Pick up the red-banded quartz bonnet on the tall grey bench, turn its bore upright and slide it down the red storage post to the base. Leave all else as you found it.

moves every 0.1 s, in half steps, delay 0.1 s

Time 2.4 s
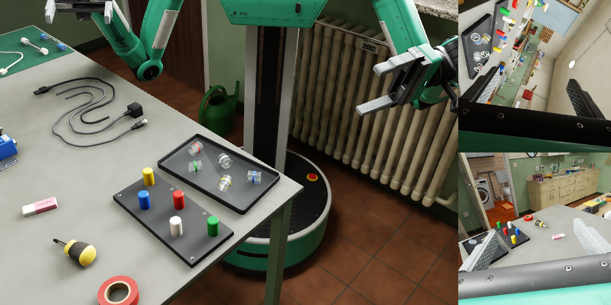C539 R421590477516508402402492483110e432665573 L564603422409510459502404473099e640655513

L442510515477506475500
L442510517477506475493e487494474
L442512517477508473500e483494472
L442512515475508473493
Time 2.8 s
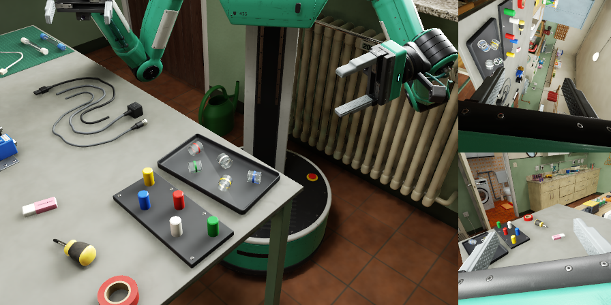C539 R421590477516508402402492483110e432665573 L551605424410520461482402491084e639654508

L442512515475506473500
L442512517477506475493
L442514517477506475500
L442516517475506473492e473494467
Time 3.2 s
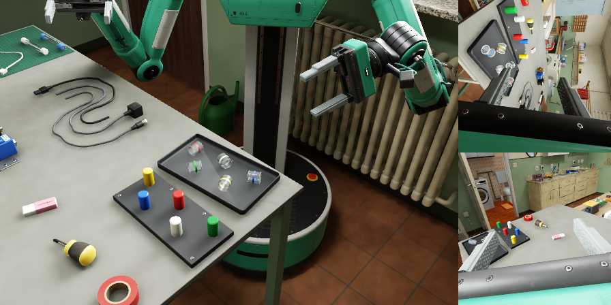C539 R421590477516508402402492483110e433665573 L537609427413531461463408510070e635651501

L442516517475508473500e469494467
L444514515477508475493e469492467
L446516515477506475500e469492469
L444518515475506473493e465492471
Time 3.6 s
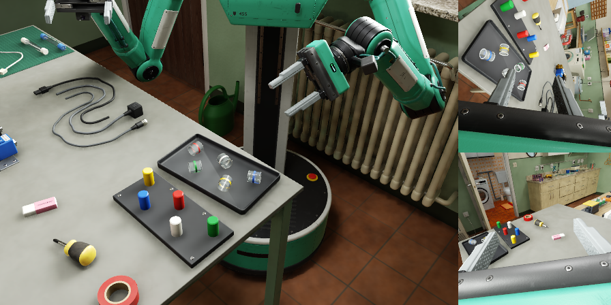C539 R421590477516508402402492483110e432665573 L522613430419541458445423532055e628650492

L444520515475506473500e463492471
L444520515475506475492e463492473
L446522517475508473500e461492475
L448522515477508473497
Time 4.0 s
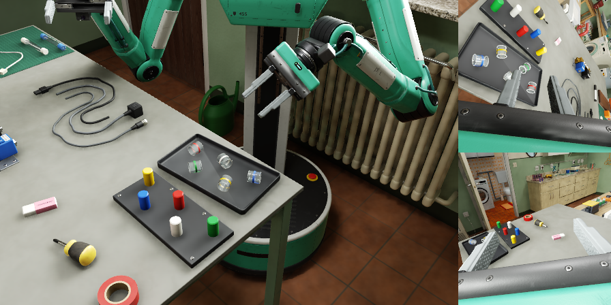C539 R421590477516508402402492483110e432665573 L511618433425548454434441546040e621648487

L448526515477506475500
L448526515475506475500
L448528515475506475500
L450530515477508475500e456494485
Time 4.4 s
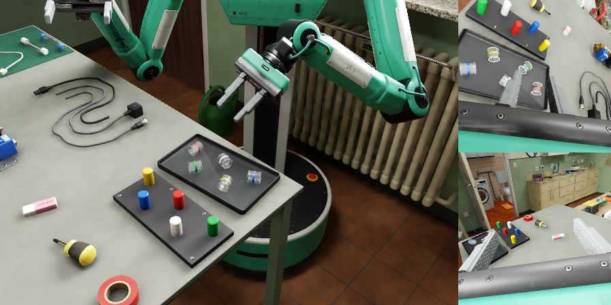C539 R421590477516508402402492483110e433665573 L499624435433553448427465559037e613646482

L452534513475508473500
L454536513475506473500
L462530511478506480500
L474524509484504484500
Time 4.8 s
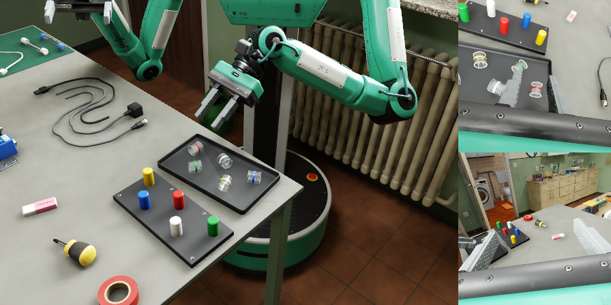C539 R420591477516508402402492483110e433665573 L487632438441555440426494567037e602644478

L488514508492502490500
R504498502 L496504504
hold
hold
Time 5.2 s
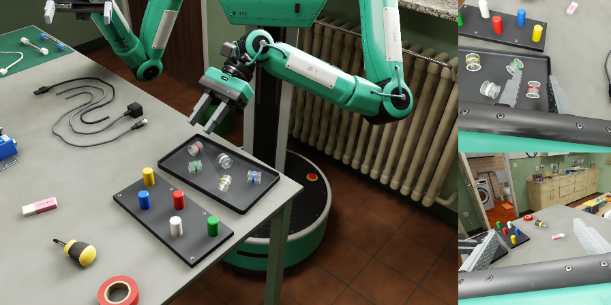C539 R421591477516508402402492483110e433665573 L485635438444555439427500568037e600644478

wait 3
L504496504
hold
L504496502
hold
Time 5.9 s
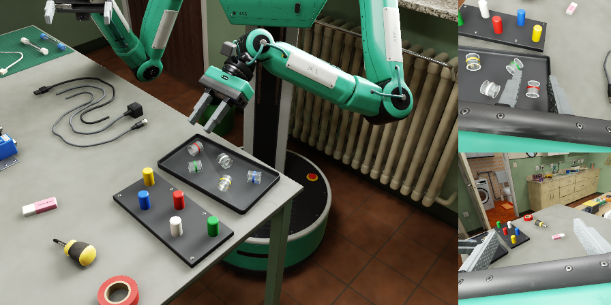C539 R421591477516508402402492483110e433665573 L485634439443555439427500568037e600644478

hold
L490528496500502502497
L480556492e498520520
L486556494e500522522
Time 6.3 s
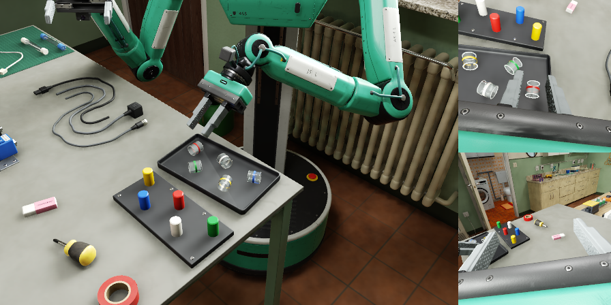C539 R421591477516508402402492483110e433665573 L483639438443555440427499569034e600644478

L496544500
L502532502498500500500
L504524502
L502512502
